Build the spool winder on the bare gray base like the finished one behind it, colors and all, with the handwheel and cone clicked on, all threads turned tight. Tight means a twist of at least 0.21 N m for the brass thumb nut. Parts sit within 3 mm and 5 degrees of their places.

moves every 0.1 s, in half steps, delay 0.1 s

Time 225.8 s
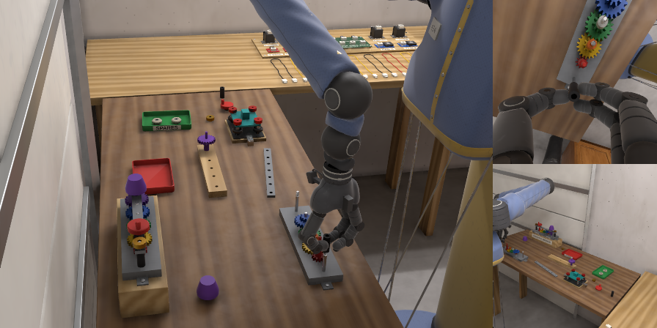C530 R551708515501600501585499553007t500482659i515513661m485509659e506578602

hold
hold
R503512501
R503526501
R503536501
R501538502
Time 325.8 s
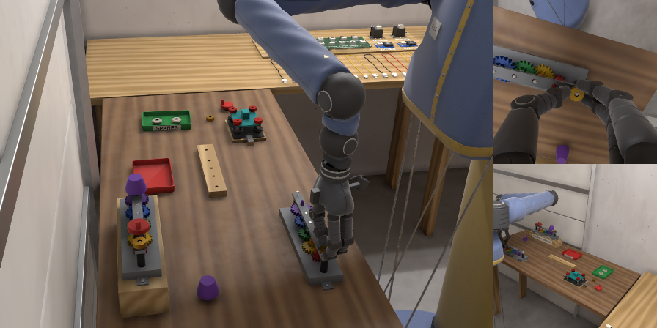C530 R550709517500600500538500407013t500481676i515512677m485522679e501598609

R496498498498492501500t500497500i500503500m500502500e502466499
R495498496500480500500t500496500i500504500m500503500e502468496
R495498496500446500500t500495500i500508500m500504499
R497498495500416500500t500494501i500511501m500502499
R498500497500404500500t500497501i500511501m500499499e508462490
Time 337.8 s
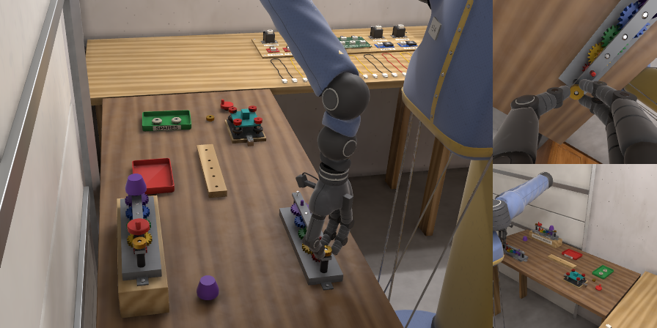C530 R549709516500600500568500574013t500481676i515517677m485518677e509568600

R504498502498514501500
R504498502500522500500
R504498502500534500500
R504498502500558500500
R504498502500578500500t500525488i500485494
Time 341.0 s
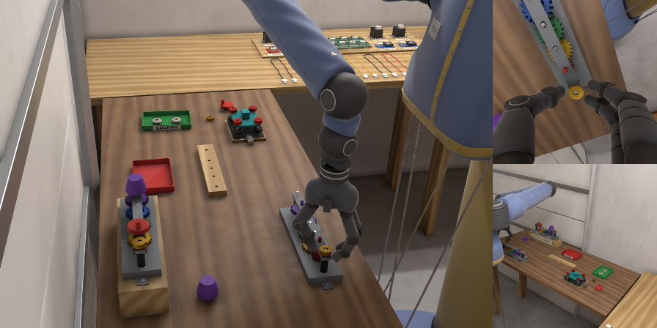C530 R549708516500600500596500470035t500472677i515530678m485528678e504582605

R481456555500516500500e486442555
R469468585500526500500e479436578
R464486602499532498500e470468601
R462500611499536498500e466500613
R461500612502538499500e468508616
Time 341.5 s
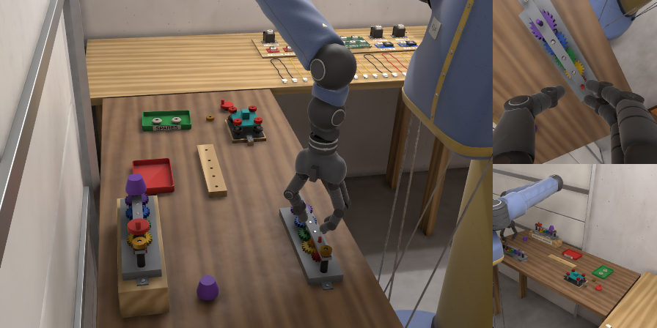C530 R543700533499600499589500454034t500472677i515528678m485528678e499570622

R460500610502536499500e476504616
R461500609502536499500
R463500608502538499500
R463500608501538502500
R463502608501536502500e497504624
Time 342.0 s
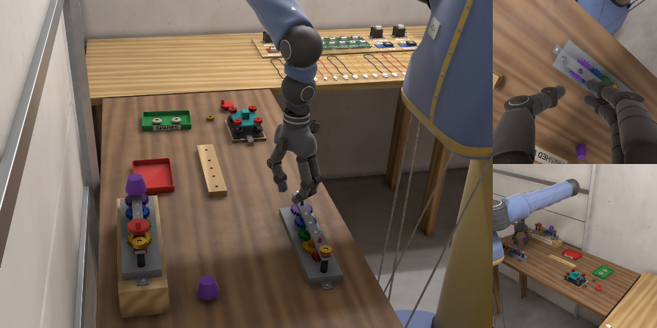C530 R532701563500600499568499426034t500472677i515528678m485528678e493571655

R463500608502536499500e506498623
R460500607502536499500e511502627
R461500609503536501500e517506628
R461500609503538501500e523508626
R463500608500538500500e532508625
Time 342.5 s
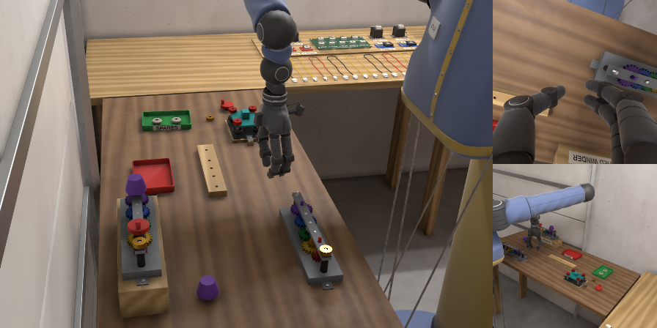C530 R520701594500600499538499408034t500471677i515528678m485528678e495572689

R462498606500536500500e538502628
R463500608503536501500e542504623
R463500608503536501500e547510615
R462500606501538502500e553512614
R461500609501538502500e559512612
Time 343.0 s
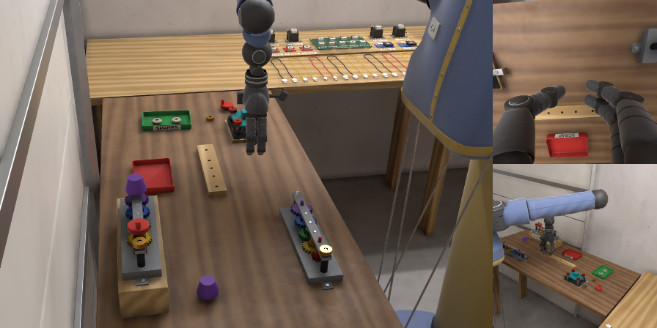C530 R509702624500600499504499400034t500471677i515528678m485528678e505573723

R461500609502536499500e562512605
R460498607502536499500e563510597
R463500608501536502500e566514590
R463500608501536502500e567514585
R460498607501538502500
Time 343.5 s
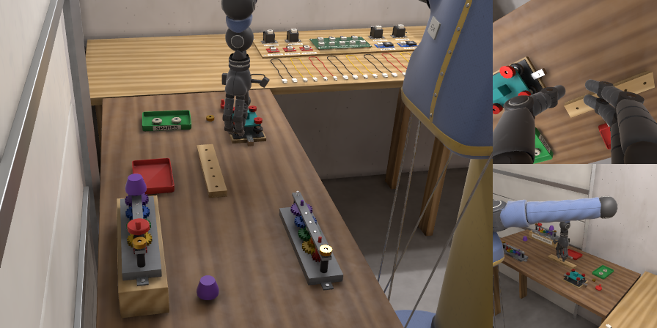C530 R498703654500600499469500405034t500471677i515528678m485528678e522576751

R462498606501538502500
R463500608503536501500
R461500609503536501500e559512554
R460500607501538502500e560510552
R462498606501538502500e553518544
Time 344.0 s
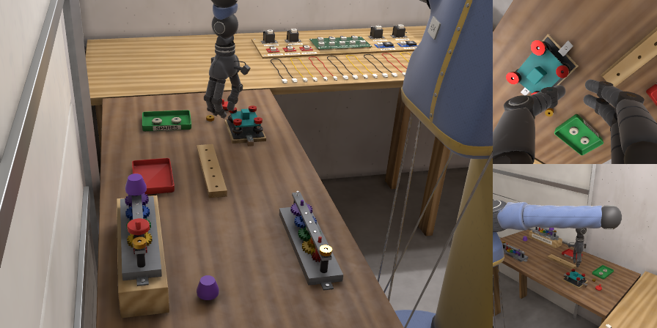C530 R486703684500600500439500421034t500471677i515528678m485528678e540580770

R463500608502536499500e547516539
R465520597503536501500e536516529
R471542581501534502500
R481556555503528501500
R490562528503522501500
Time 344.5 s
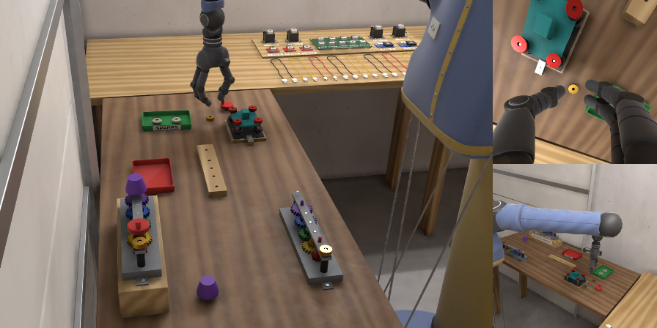C530 R477707710500600499417500444034t500471677i515527678m485528678e552585780

R497554509501514502500
R501538502
R504518499
R503504498501500502500
hold
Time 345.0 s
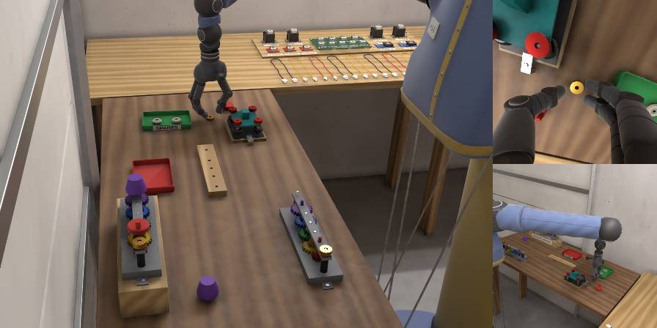C530 R475721716501600500410500457034t500471677i515527678m485528678e550590779

hold
hold
hold
R502496496
R504496495
hold
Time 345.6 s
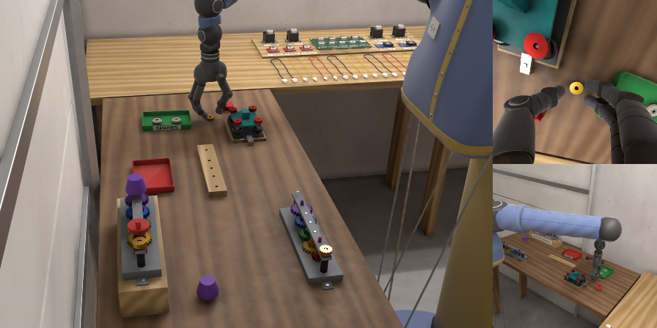C530 R474721716500600500410500457034t500471677i515527678m485528678e550590779

hold
R502508499
R499520498
R499520498
R502514499
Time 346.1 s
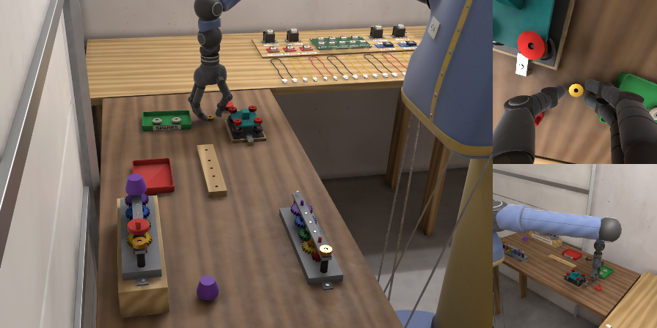C530 R474724716500600500410500457034t500471677i515527678m485528678e549591778

R502506499
hold
hold
Rt500505500i500496500m500496500
hold
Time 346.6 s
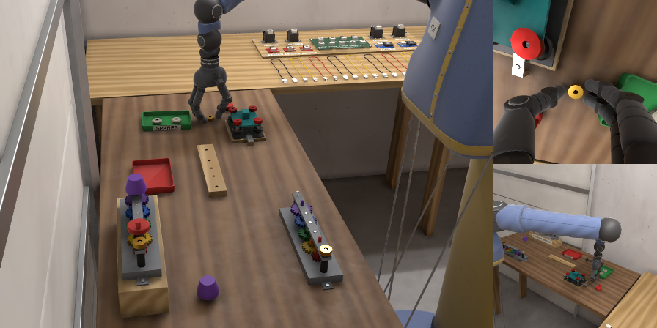C530 R474726716500600500410500457034t500471676i515527678m485527678e549591778

Ri500496500
Rt500505500i500496500m500496500
Rt500505500i500496500m500496500
Rt500505500i500496500m500496500
Rt500506499i500496500m500496500
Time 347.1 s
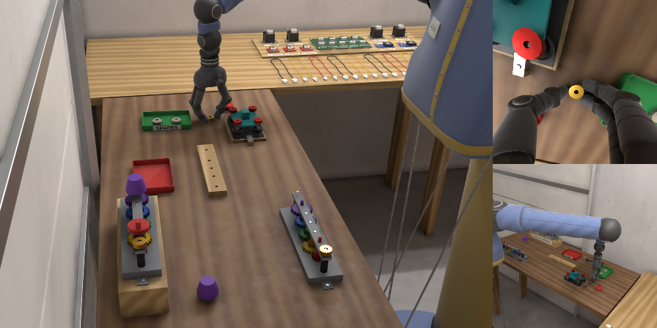C530 R474726716501600500410501457022t500476677i515521678m485521678e549591778

Rt500506499i500496500m500496500
Rt500502500i500496500m500496500
Ri500499500m500501500
Rt500505498i500497499m500497499
Rt500510497i500494498m500494498
